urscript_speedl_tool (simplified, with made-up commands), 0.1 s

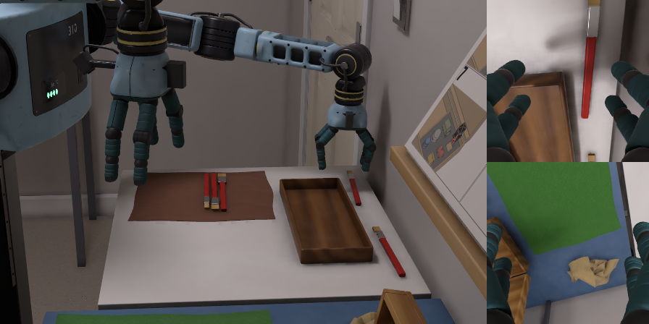R -119 355 912, 0 100 0, 27 0 96, 112, tips 19 -66 131, 19 66 131, -19 66 131, -19 -66 131. L 220 615 1544, -2 100 0, 100 2 -3, 75, tips 19 46 131, 19 -46 131, -19 -46 131, -19 46 131. Base. Camera 678, 0 37 93, 100 -1 0

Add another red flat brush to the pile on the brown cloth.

right: speedl(in_tool([0.000, 0.000, 0.000, 0.00, 0.00, 0.00]), a=5)
right: rq_move(0)
right: set_thumb([0.000, 0.000, 0.000])
right: set_index([0.000, 0.000, 0.000])
right: set_middle([0.000, 0.000, 0.000])
right: set_ring([0.000, 0.000, 0.000])
left: speedl(in_tool([0.036, 0.007, 0.003, -0.07, -0.02, -0.18]), a=5)
left: rq_move(82)
left: set_thumb([0.000, 0.000, 0.000])
left: set_index([0.000, 0.000, 0.000])
left: set_middle([0.000, 0.000, 0.000])
left: set_ring([0.000, 0.000, 0.000])
set_base([0.000, 0.000, 0.00])
